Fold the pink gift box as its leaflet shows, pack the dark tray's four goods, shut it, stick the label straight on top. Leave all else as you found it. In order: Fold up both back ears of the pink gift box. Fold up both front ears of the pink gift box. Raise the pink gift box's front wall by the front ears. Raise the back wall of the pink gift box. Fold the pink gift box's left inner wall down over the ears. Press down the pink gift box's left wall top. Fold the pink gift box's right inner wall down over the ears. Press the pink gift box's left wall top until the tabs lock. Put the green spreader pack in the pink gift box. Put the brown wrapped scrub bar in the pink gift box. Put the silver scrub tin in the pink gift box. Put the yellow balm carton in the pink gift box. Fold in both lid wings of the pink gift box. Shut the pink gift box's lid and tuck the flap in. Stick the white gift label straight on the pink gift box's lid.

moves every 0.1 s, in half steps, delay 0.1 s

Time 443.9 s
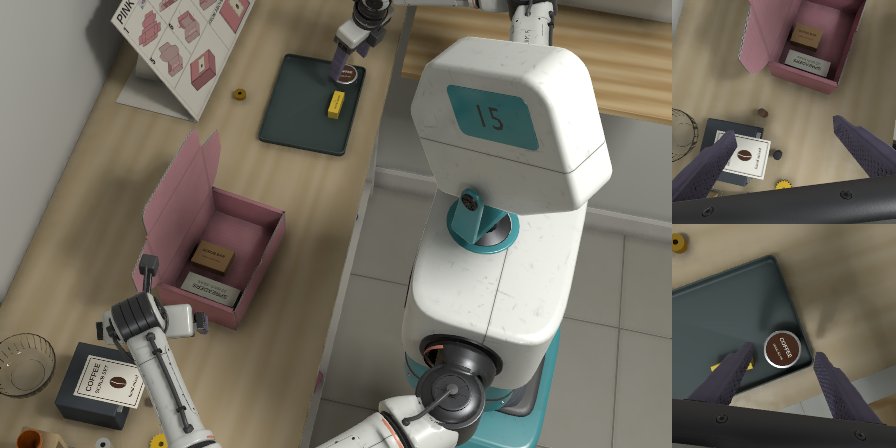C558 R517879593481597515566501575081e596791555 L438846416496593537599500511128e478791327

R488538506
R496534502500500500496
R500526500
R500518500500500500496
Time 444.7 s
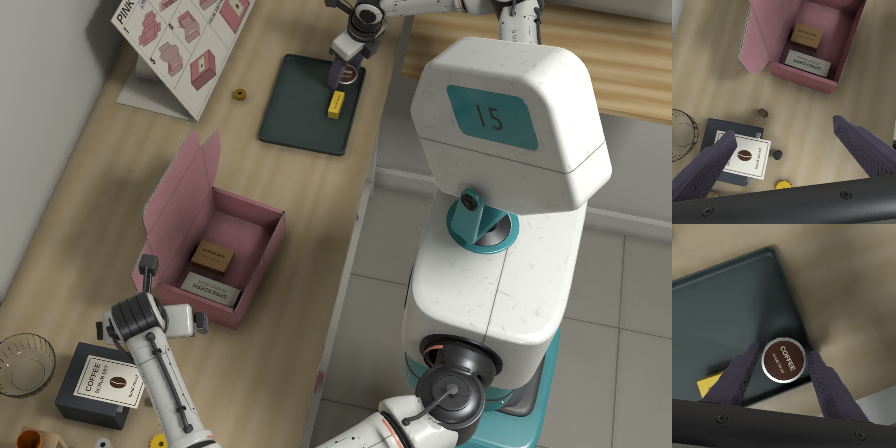C558 R515889594482597515566501575065e590792556 L438846416496593537599500511128e478791327

hold
R500498500500500500496
hold
R500500500500500500496
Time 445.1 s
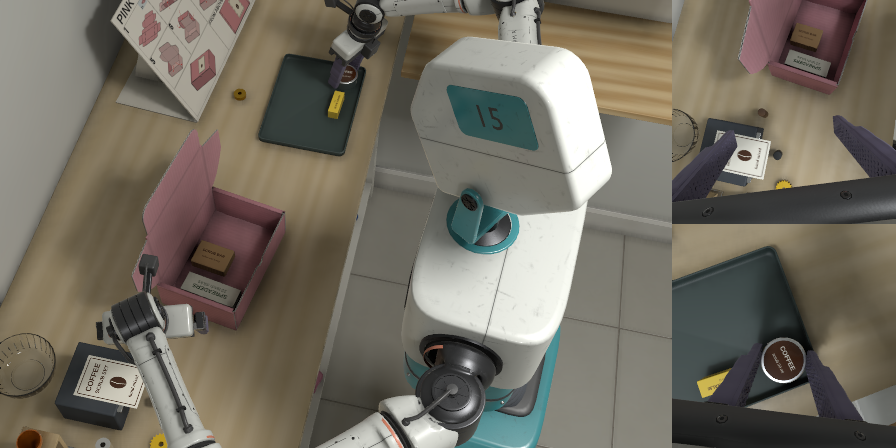C558 R515889594482597515566501575057e590792556 L438846416496593537599500511128e478791327

R500500500
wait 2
R496464495
R493434483
R477442446500496500500
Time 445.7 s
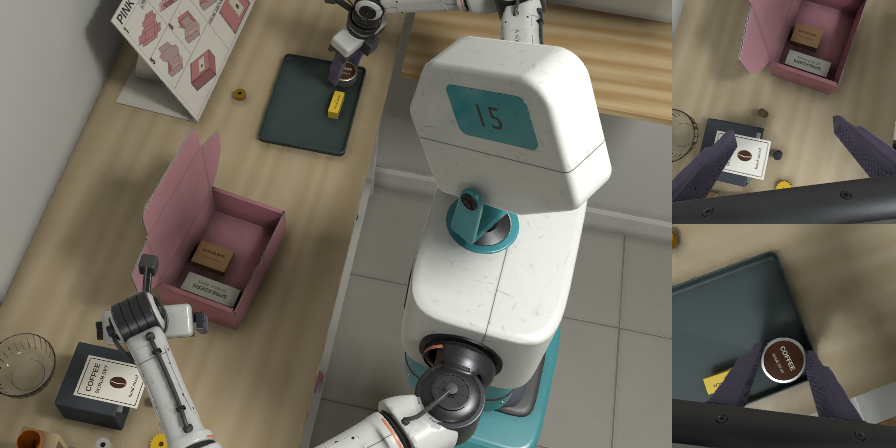C558 R514884593481597515566501575057e591791555 L438846416496593537599500511128e478791327

R461468410500490500500
R453478394500490500500
R452480392500490500500
R454482390500490500500e462486502
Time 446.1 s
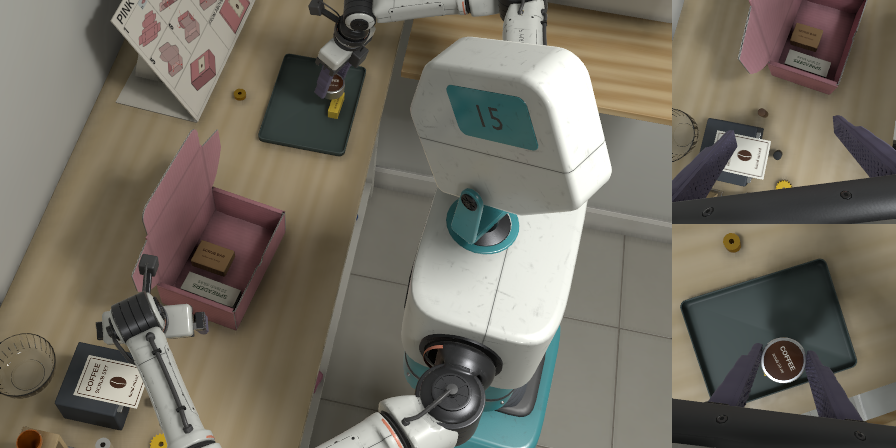C558 R506876573480597515561500579057e592790555 L438846416496593537599500511128e478791327

R454482390498490499500
R454478393497490500500
R454480393497490500500
R454480393500490500500
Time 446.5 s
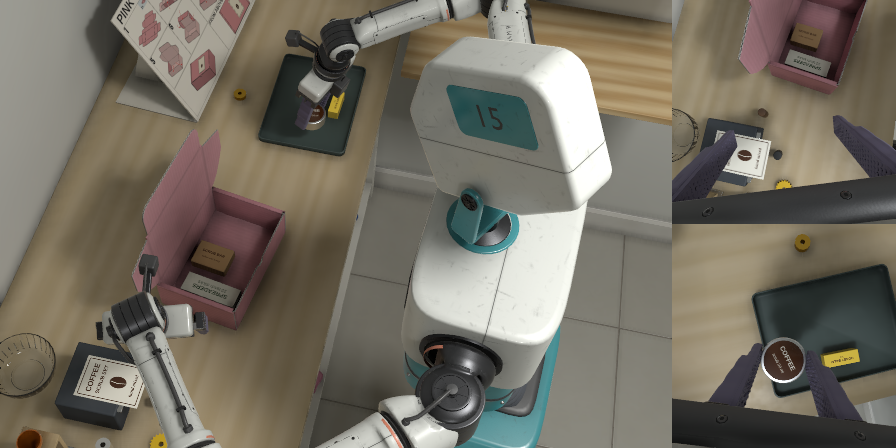C558 R495871546479597513554500584057e579787556 L438846416496593537599500511128e478791327

R452480392500490500500e421478490
R452480392499490502500
R452482392497488500500
R454488393498488499500
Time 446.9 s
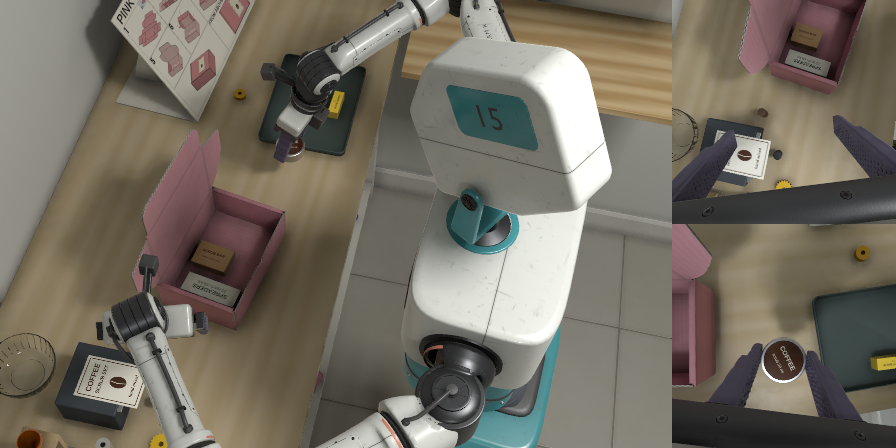C558 R484867522478597511547500588057e561783552 L438846416496593537599500511128e478791327

R452494392500490500500e407486465
R451498390499490502500e407488455
R452502392499490502500e408494446
R454502390499490502500e413500442
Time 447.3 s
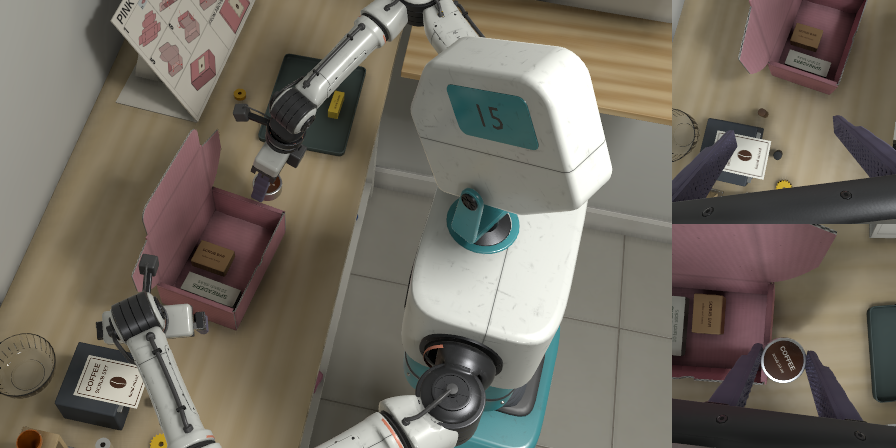C558 R474867498478597510541500591057e540781542 L438847416496593537599500511128e478791327

R458502398499490502500e423502439
R473502438
R491500481
hold
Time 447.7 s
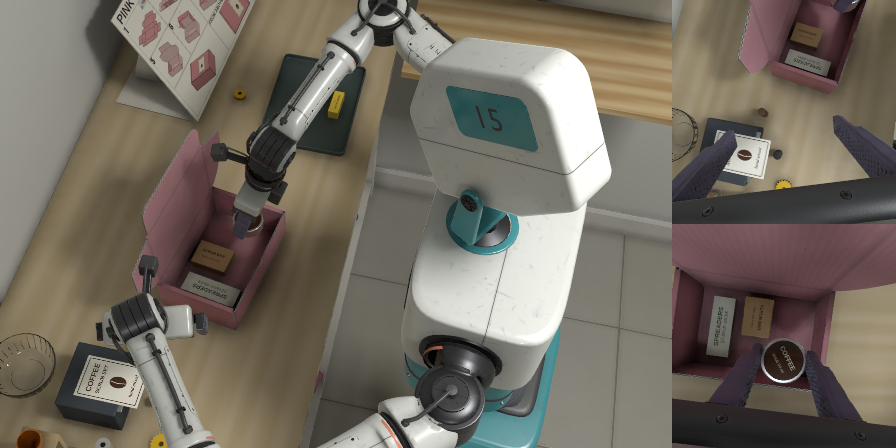C558 R468867483477597509537500593057e529781534 L437846416496593537599500511128e478791327

hold
hold
hold
R500526500
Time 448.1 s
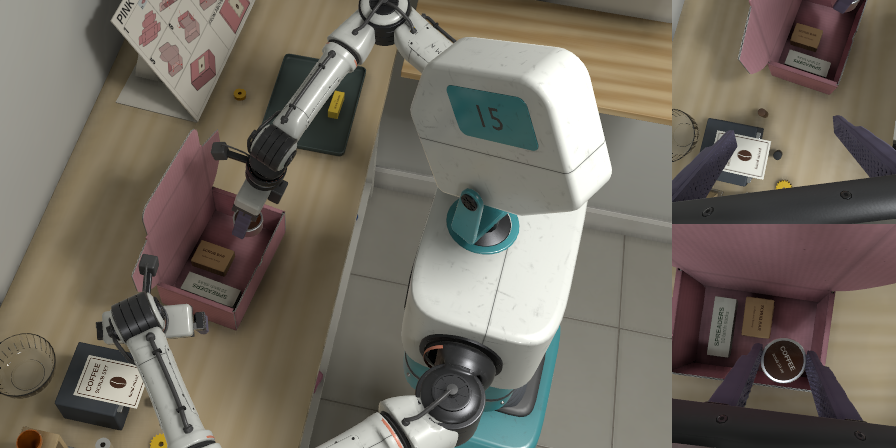C558 R468867484477597508537501593057e529781534 L438846416496593537599500511128e478791327

R500552500
R499562502
R499560502
R500558500e490526493
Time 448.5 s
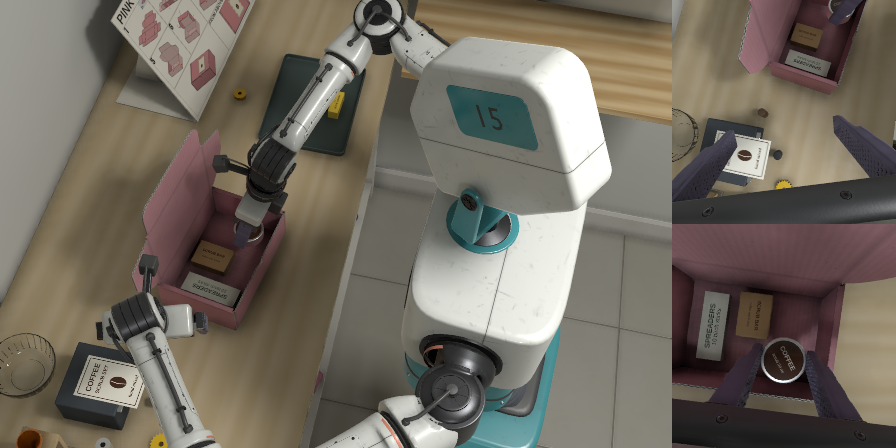C558 R468880484477597509537500593057e528788533 L438846416496593537599500511128e478791327

R501552498
R501540498
R502528501500500500510
hold
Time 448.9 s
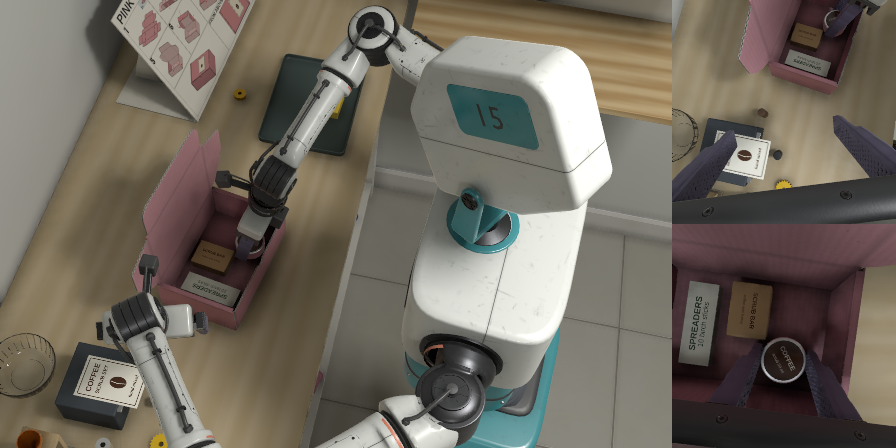C558 R468889483477597509537500593057e526792532 L438846416496593537599500511128e478791327

R500502500
hold
R500494500
R500472500
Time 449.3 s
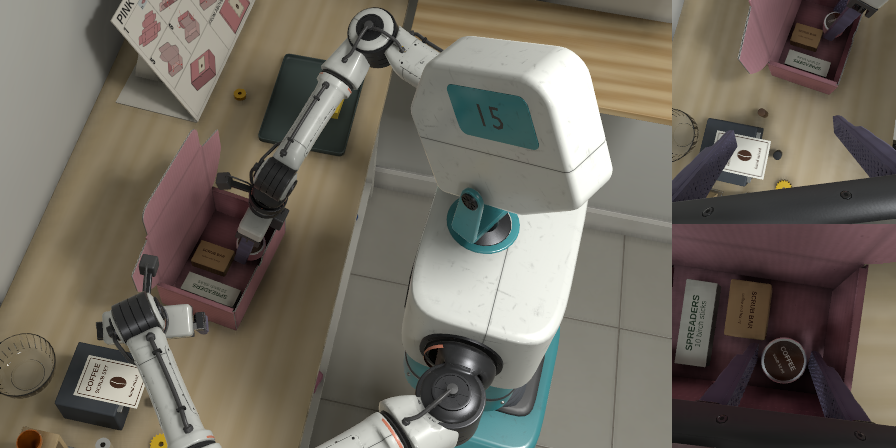C558 R468889484477597508537501593067e526793532 L438846416496593537599500511128e478791327

R500444500
R500420503e510454510
R505412511500502500496e516448512
R519434538501518498500
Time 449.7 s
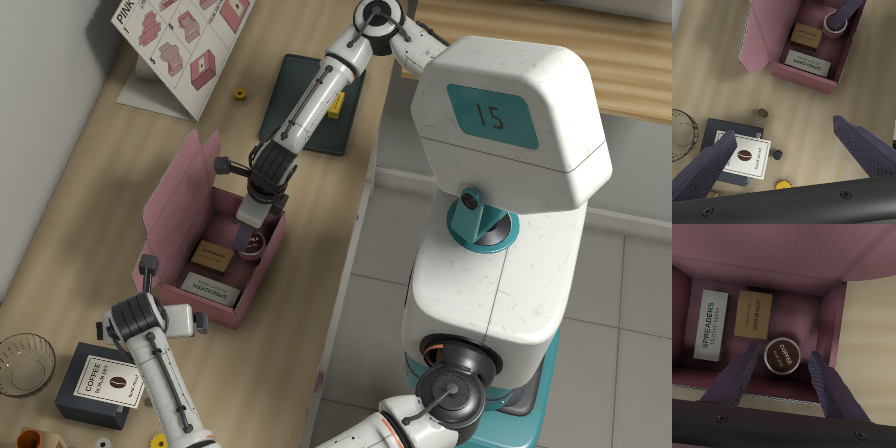C558 R468875484477597508537501593067e528787533 L438846416496593537599500511128e478791327

R536464570500536497500
R544484589498544499500
R549494597500548500500
R547500598500548500496e564496538
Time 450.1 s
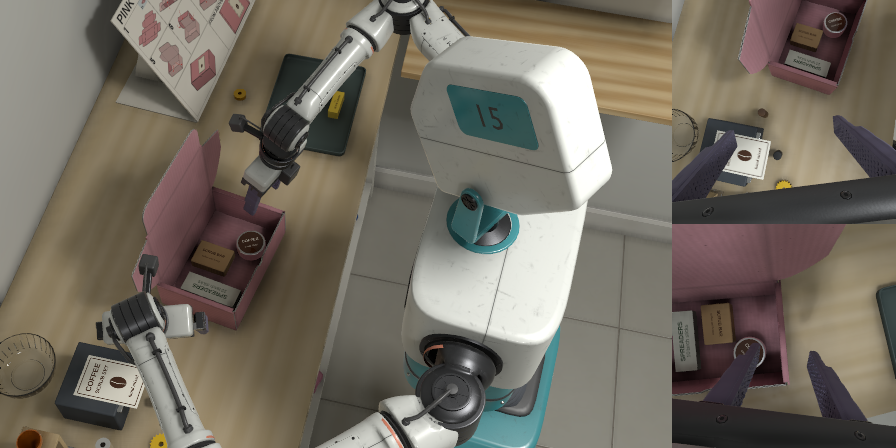C558 R476868500480597514560501580063e538782541 L438846416496593537599500511128e478791327

R547502596501548498500
R547506596501548498496
R549510597501546498500
R549512597500548500496
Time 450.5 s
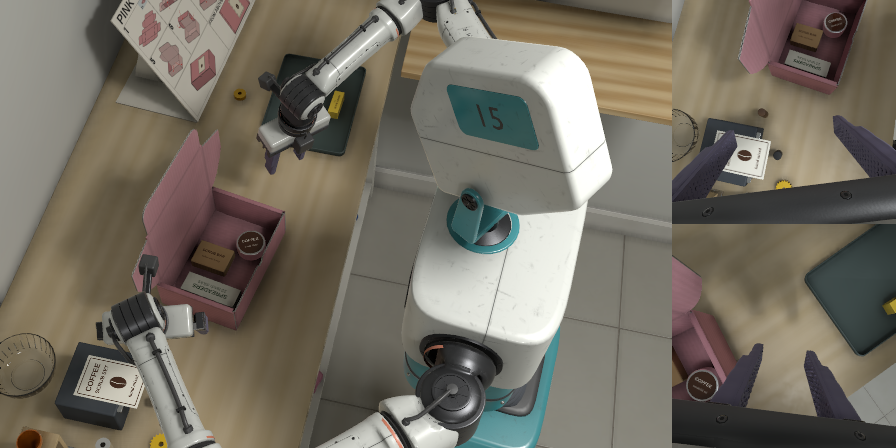C558 R486869522487597520585501552055e553782549 L438846416496593537599500511128e478791326

R547512596500548500500e556506518
R548514594501548498496
R547514593501548498500
R548514594501546498500
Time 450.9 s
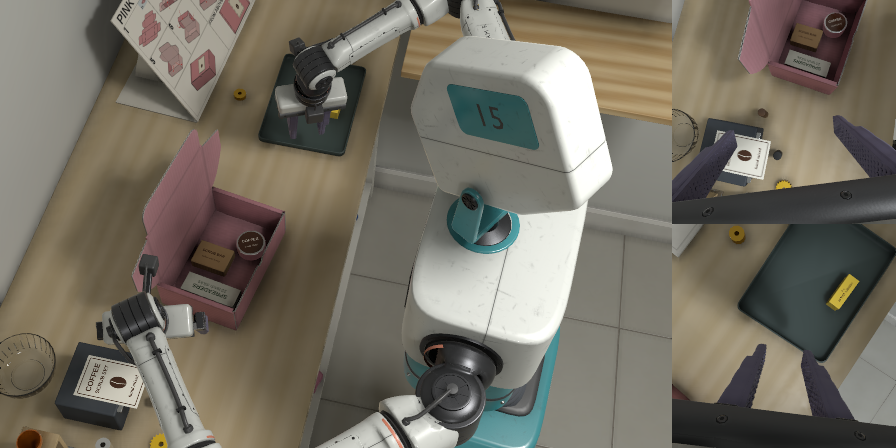C558 R498872545496597523599500513047e569785554 L438846416496593537599500511128e478791326

R547512593502546501500
R545512594502548501500
R543512588501544498500
R529508553501526498500
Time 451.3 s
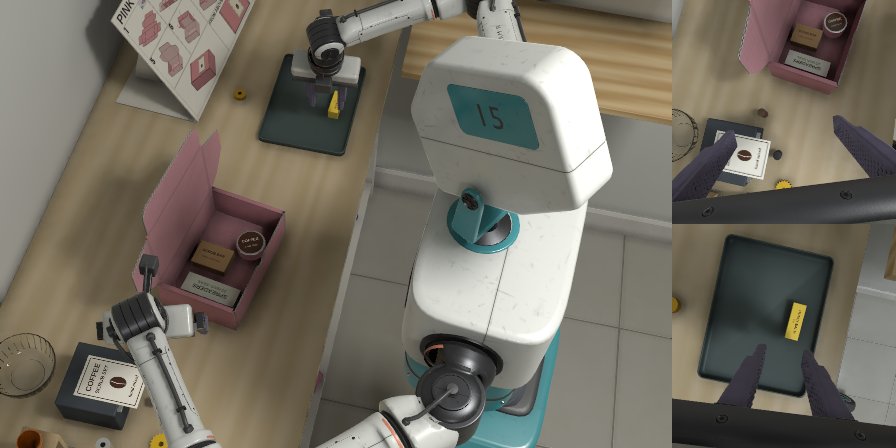C558 R507874564504597523598501481047e576788556 L438846416496593537599500511128e478791326

R510502517
hold
hold
R498500499500500500500
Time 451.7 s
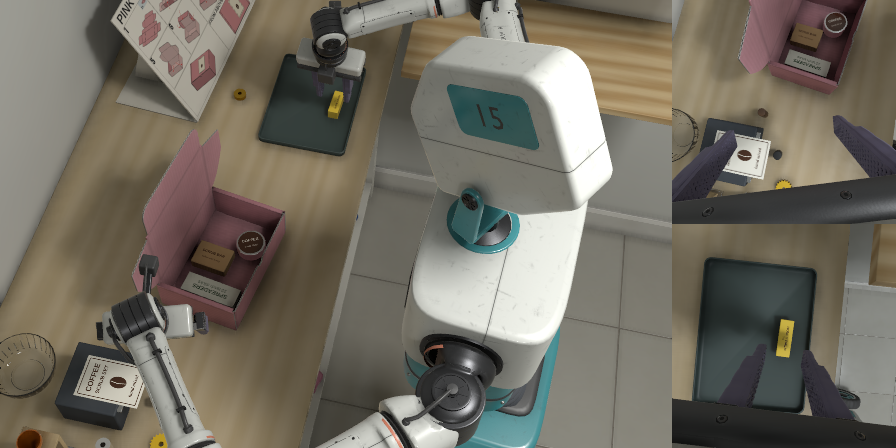C558 R510875568506597523597500474047e578788556 L438846416496593537599500511128e478791327

hold
R499516504500500500496e496496499
R503542512e493502500
R504556515e488510499
R503558510
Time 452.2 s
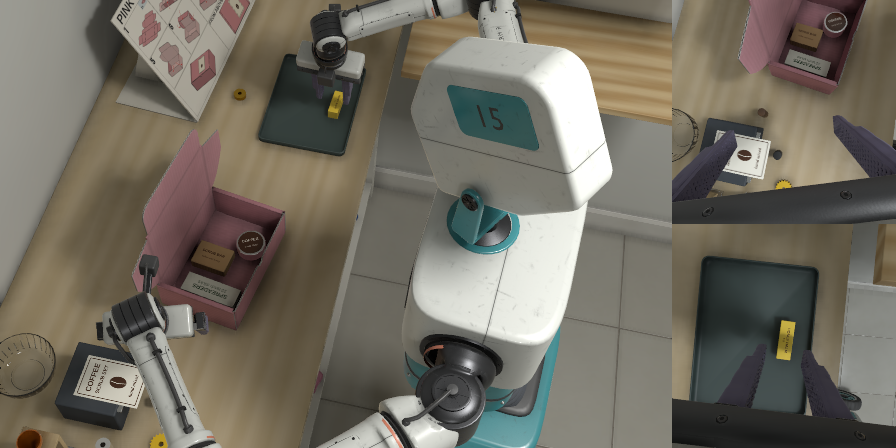C558 R510881570506597523597500474047e576789556 L438846416496593537599500511128e478791327

R500548503502500501496
R500538500
R500524500500500500496
R500510500
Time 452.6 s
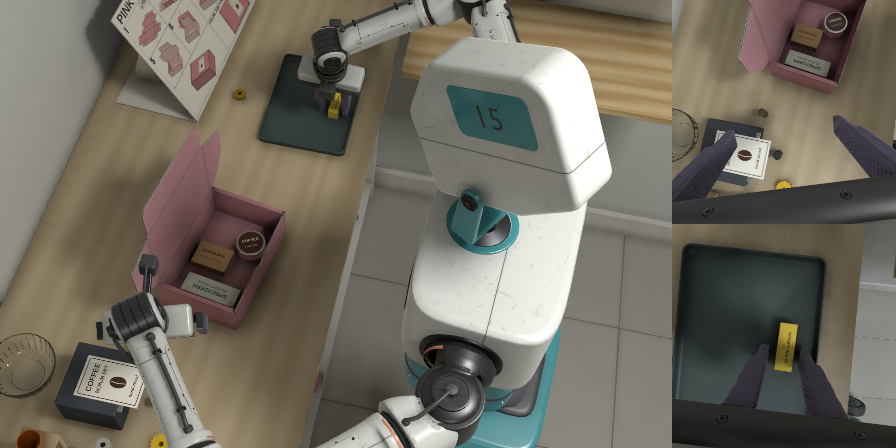C558 R510890571506597524597500474040e574791555 L438846416496593537599500511128e478791327

R500502500499500502496
hold
R500500500500500500496
hold
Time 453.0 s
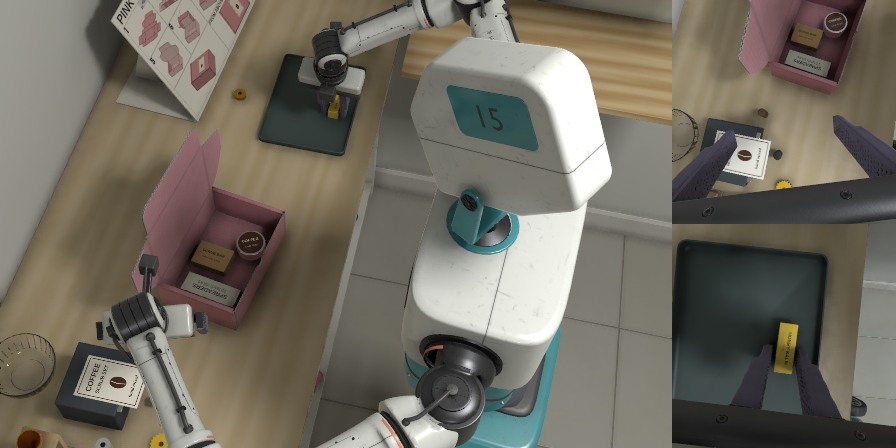C558 R511892571506597523597501474028e573792555 L438846416496593537599500511128e478791327

R500500500500500500496
hold
R500498500500500500496
hold
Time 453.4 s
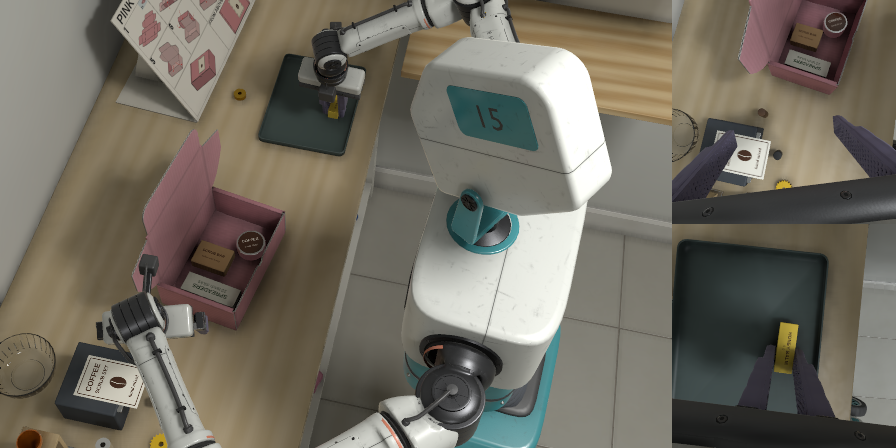C558 R511892571506597523597500474022e573792555 L438846416496593537599500511128e478791327

R499500502500500500496
hold
hold
hold
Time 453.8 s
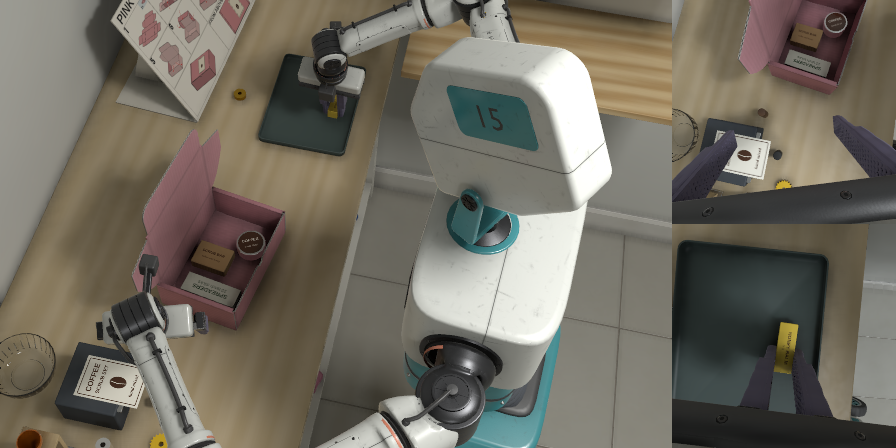C558 R510892571506597523596500474021e573792555 L438846416496593537599500511128e478791327

R500464497
R494430491500496500500
R479432468500482500500
R462454440501468498500
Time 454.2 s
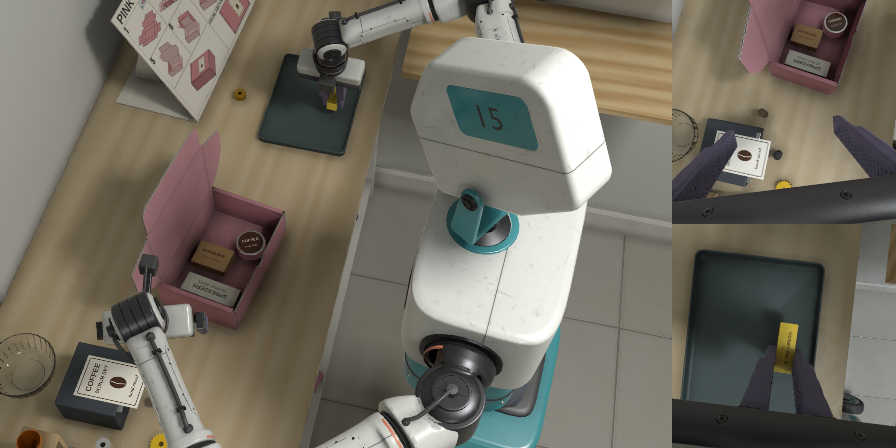C558 R508881567504597524598501480021e576789556 L438846416496593537599500511128e478791327

R447470423501458498500e464482496
R440476415500454500500e451480492
R438480411498452499500
R440482410498452499500
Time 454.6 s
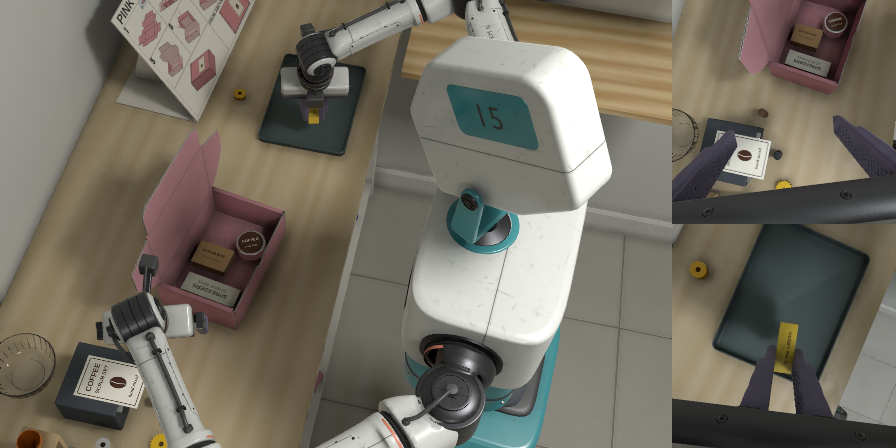C558 R498875552497597525600500509021e569786555 L438847416496593537599500511128e478791327

R440482410499452502500
R440482410499452502500
R441482411500452500500e439486478
R440482412500452500500e440482474
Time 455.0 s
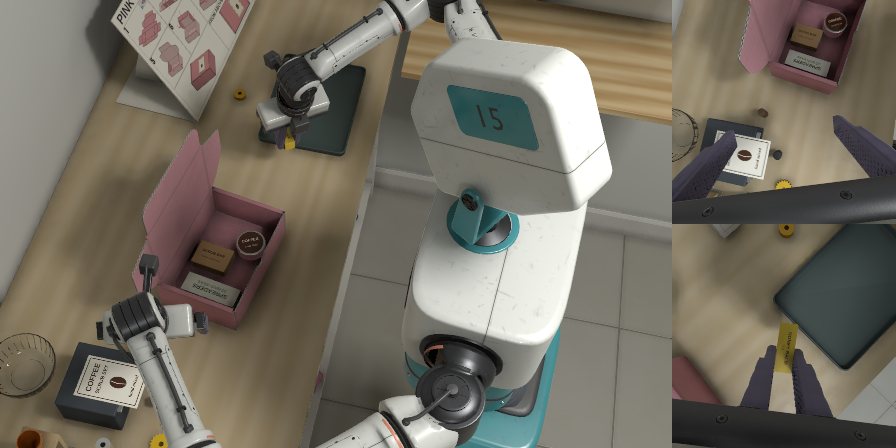C558 R484871531489597522589500545021e557785551 L438846416496593537599500511128e478791327

R438488411499452502500e439490471
R438494411497452500500e440494467
R441498411500452500500
R440500410500452500500
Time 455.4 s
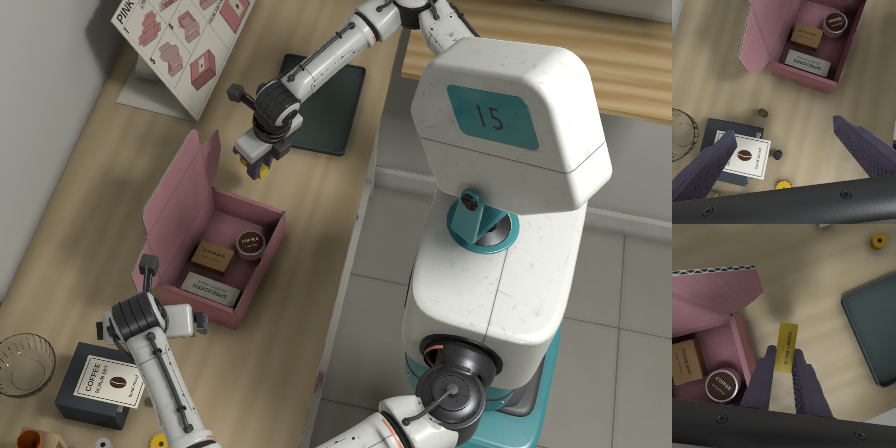C558 R471869512482597516567500575021e543782544 L438847416496593537599500511128e478791327

R438502411499452502500
R444504417499456502500
R467502449499474502500
R489500485
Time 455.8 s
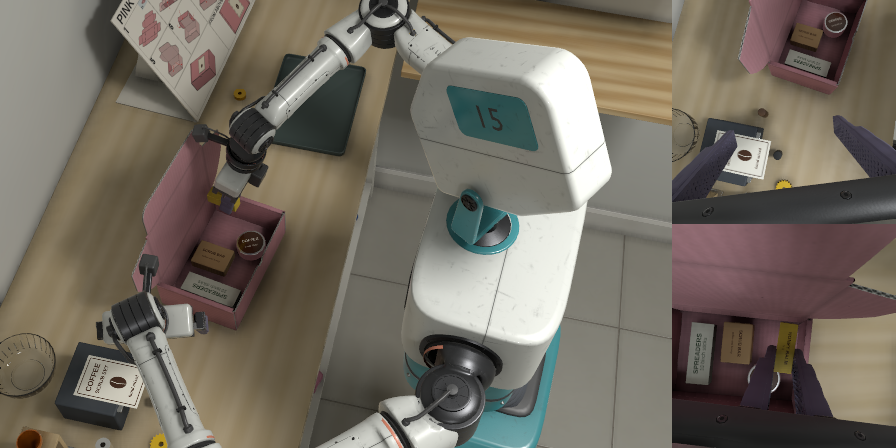C558 R458870493478597509538500593021e530784535 L438846416496593537599500511128e478791327

R499500502499498502500
hold
R500500500
R500504500
